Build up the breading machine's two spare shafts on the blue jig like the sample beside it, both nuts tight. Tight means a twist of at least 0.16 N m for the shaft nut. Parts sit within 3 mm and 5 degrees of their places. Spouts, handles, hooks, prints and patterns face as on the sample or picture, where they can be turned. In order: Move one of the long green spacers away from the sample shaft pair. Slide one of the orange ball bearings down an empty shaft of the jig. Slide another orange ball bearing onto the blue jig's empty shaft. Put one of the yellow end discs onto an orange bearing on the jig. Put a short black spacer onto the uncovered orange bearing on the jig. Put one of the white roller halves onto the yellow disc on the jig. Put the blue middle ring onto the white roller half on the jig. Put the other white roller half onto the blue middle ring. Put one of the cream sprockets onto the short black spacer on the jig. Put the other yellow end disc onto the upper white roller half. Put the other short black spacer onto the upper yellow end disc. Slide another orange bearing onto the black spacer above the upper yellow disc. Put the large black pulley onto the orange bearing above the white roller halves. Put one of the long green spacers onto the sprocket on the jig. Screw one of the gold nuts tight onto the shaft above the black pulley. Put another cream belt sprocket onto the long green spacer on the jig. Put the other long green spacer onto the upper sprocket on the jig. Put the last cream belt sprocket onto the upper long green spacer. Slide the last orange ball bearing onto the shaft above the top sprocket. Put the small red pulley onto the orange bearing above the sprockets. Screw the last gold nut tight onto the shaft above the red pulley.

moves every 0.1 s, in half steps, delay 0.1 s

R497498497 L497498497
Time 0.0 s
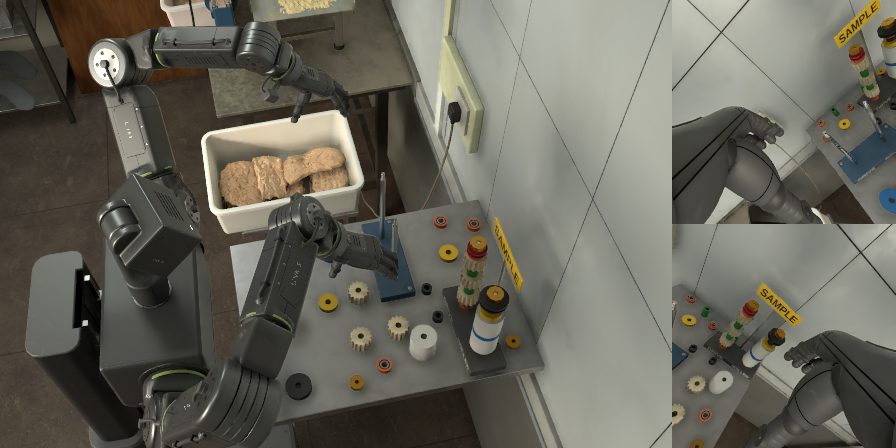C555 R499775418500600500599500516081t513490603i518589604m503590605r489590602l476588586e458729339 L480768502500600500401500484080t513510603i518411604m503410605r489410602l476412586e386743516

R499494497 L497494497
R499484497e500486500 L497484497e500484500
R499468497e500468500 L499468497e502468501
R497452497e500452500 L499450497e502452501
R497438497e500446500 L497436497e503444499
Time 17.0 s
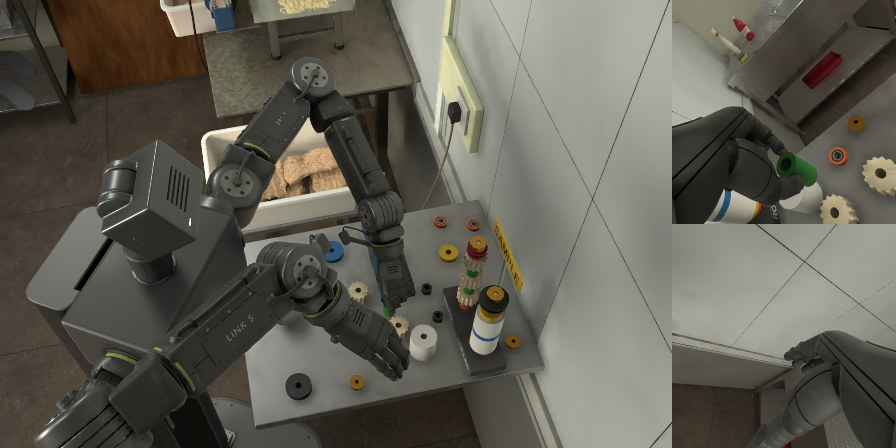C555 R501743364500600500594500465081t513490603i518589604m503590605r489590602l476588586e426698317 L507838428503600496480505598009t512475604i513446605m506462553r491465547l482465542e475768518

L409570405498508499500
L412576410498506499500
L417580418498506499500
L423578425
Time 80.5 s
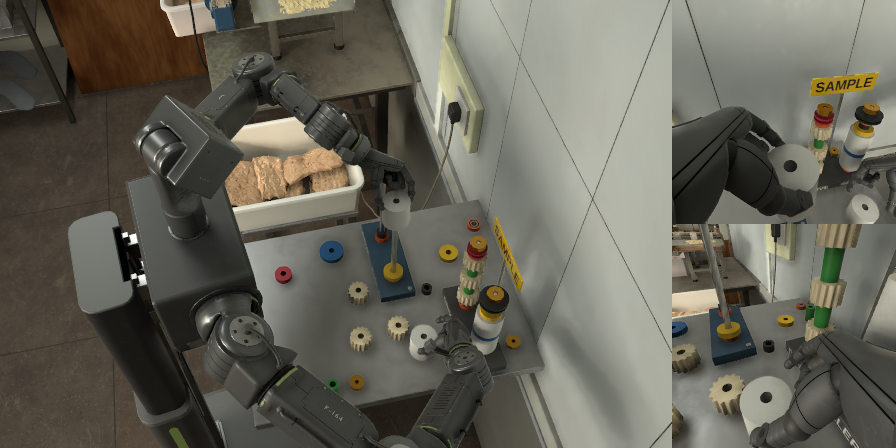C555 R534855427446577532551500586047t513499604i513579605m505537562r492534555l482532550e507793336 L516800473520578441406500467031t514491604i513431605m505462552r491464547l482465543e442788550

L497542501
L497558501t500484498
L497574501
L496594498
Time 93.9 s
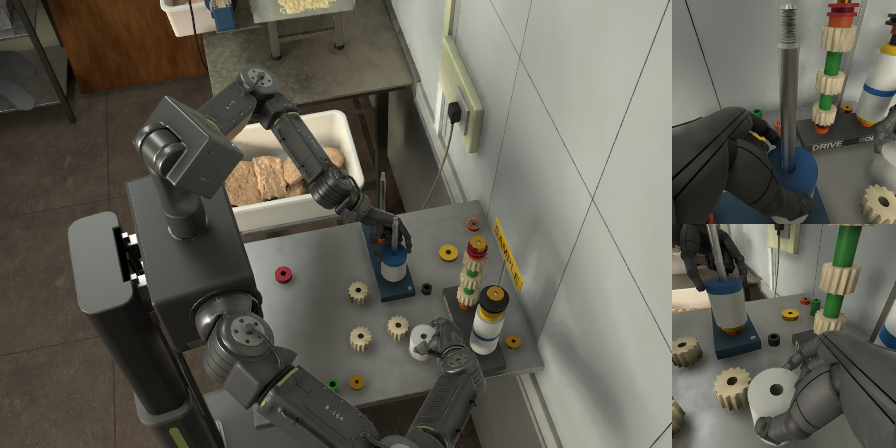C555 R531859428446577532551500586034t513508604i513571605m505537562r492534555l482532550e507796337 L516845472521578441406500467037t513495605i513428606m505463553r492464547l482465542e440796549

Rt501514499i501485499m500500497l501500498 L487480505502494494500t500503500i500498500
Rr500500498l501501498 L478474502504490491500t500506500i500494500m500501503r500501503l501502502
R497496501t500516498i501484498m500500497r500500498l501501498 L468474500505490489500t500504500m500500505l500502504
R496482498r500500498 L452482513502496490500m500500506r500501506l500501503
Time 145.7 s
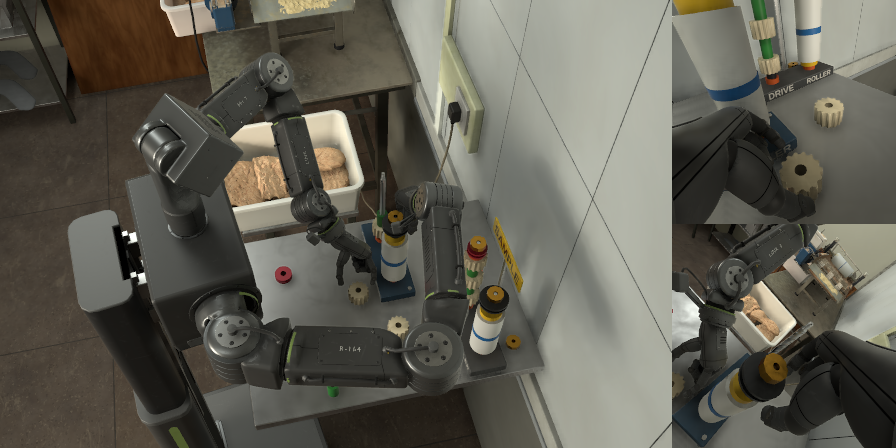C555 R523811466500600500464500593024t513516604i511569605m506537553r492535547l482535543e524773372 L496863466500585447400500501039t513496605i512426605m505464562r492466555l482467550e448786548

R471498456500494500500m500499506r500499506l500499505
R451498471500492500500m500500505
R445498501500492500500i502501500m500500504
R454500527i502504501r500500502l500500501
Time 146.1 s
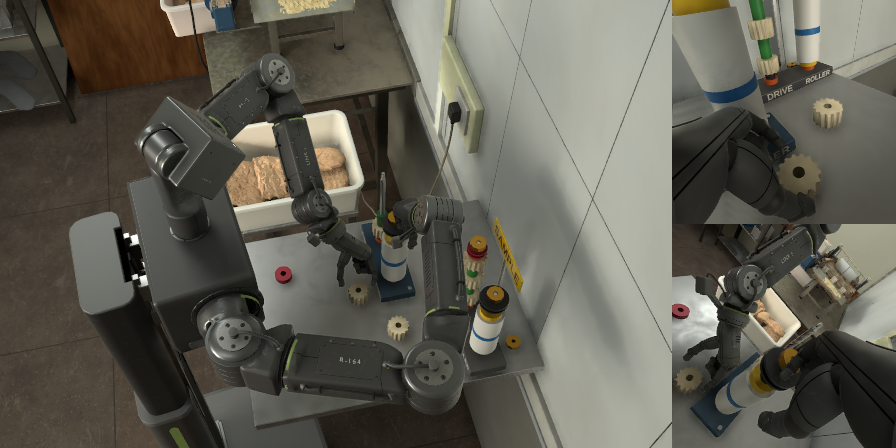C555 R518811461500600501461500592025t513512604i513564605m506536561r492534553l482534548e524773367 L496862465500585447400500501039t513496605i512426605m505464562r492466555l482467550e448787548

R477500547498494499500i500502501r500500502l500500501
R500502552500494500500i499504501
R526502543500494500500i498505500
R545500527500494500500i498505500r500500501l501499501
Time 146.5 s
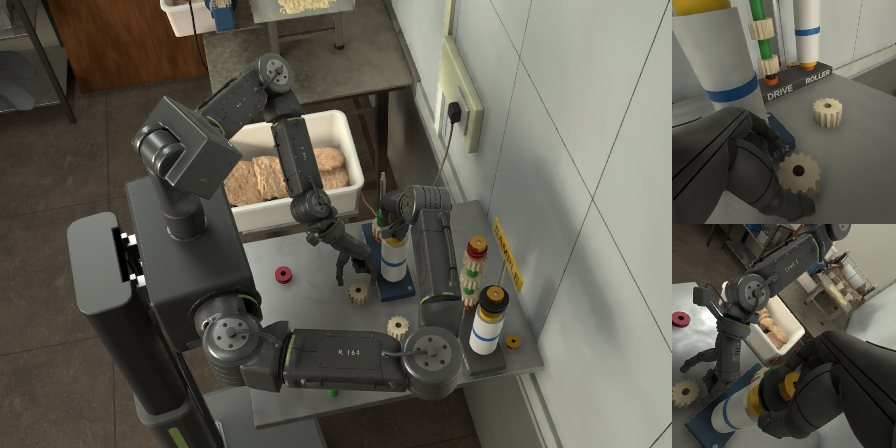C555 R516811468500600500457500590027t513512604i514568606m506536562r492534555l481534549e525773374 L496862465500585447400500501039t513496605i512426605m505464562r492466555l482467550e448786548

R554500500500494500500i498501500e498504510
R547500474i498498500e499502487
R525500454501496498500i499496500e498500467
R500498446501496498500i500495500
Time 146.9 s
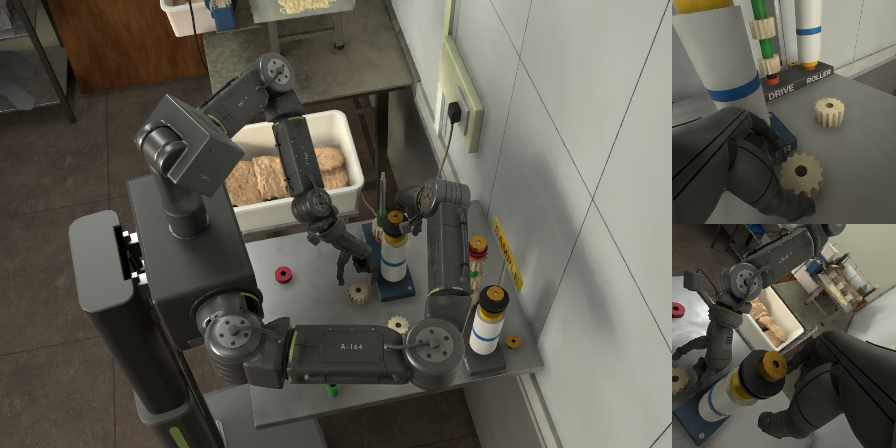C555 R524812466500600500455500589029t513512604i511571605m506536562r492534556l482533550e525774374 L496862466500585447400500501039t513496605i512426605m505464562r492466555l482467550e448786548

R475498455500494500500i501495500 L497498497
R454498470500492500500i502495500
R445500497
R450500523500494500500
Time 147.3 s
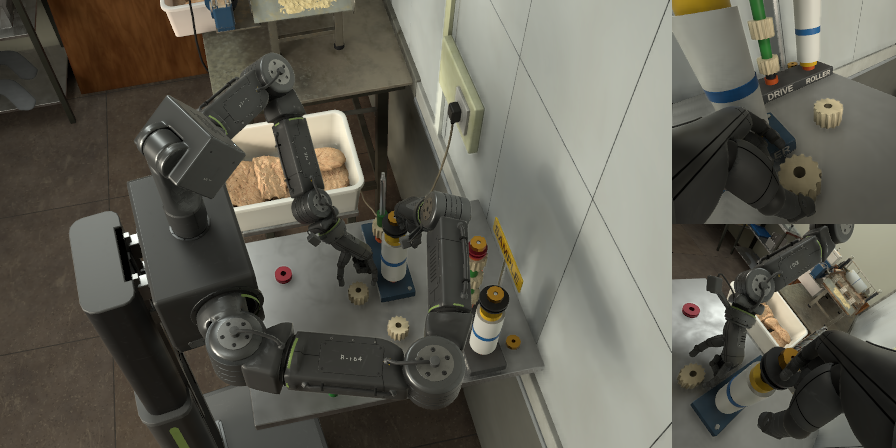C555 R519812461500600500452500588025t513512604i512562605m506536562r492534556l482533550e524774369 L496862465500585447400500501039t513496605i512426605m505464562r492466555l482467550e448786548

R469500544i501504500
R492500551i500505500
R503500540i499507500
R507500525i498508500
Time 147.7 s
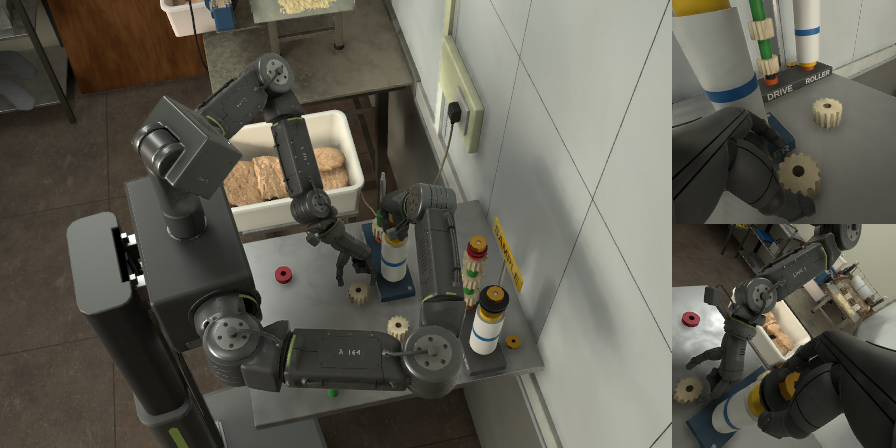C555 R516812468500600500450500587027t513512604i515566605m506536562r492534556l482533550e525774375 L496862465500585447400500501039t513496605i512426605m505464562r492466555l482467550e448786548

Ri498504500
Ri498502500
Ri499499500
Ri500497500
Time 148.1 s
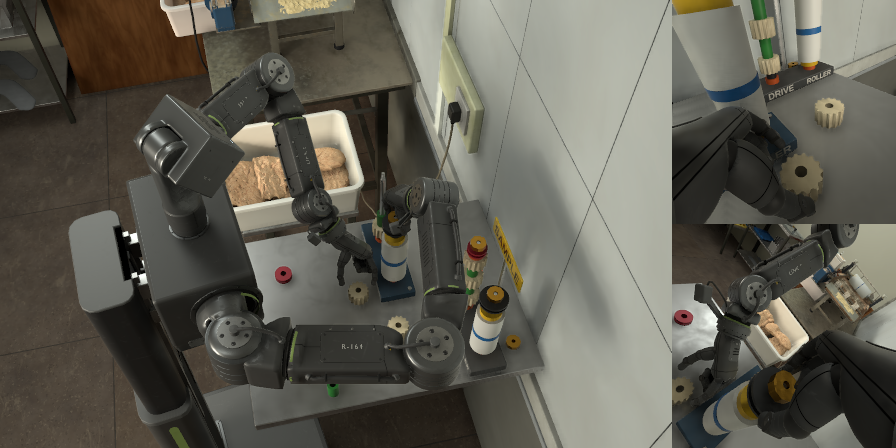C555 R517812469500600500451500587029t513512604i512570605m506536562r492534556l482533550e525774376 L496862466500585447400500501039t513496605i512426605m505464562r492466555l482467550e448786548

hold
R502498501i501497500
R518498503i501497500
R535498504i500496500
